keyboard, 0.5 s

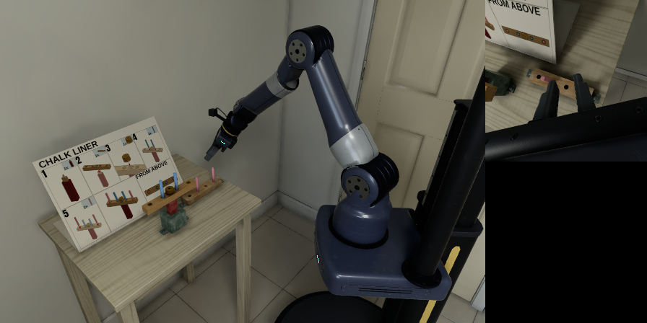R -123 664 1084, -59 81 7, 13 1 99, 25. Base. Camera 813, 0 54 84, 100 0 0

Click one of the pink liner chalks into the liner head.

> d7 f33 w14 e4
